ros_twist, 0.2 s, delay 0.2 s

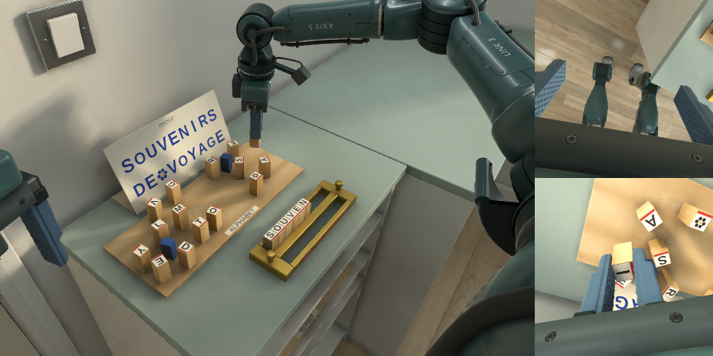R 494 -453 104, 0 0 -100, -32 95 1, 19. L 471 94 283, 0 0 -100, 0 -100 0, 110. Base. Camera 226 162 558, 27 -70 -66, -92 -39 3

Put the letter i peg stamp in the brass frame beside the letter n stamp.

right_twist: {linear: {x: -0.216, y: 0.123, z: 0.001}, angular: {x: 0.02, y: 0.01, z: 1.35}}
right_gripper: {position: 0.015}
left_twist: {linear: {x: 0.000, y: 0.000, z: 0.000}, angular: {x: 0.00, y: 0.00, z: 0.00}}
left_gripper: {position: 0.110}
cmd_vel: {linear: {x: 0.000, y: 0.000}, angular: {z: 0.00}}
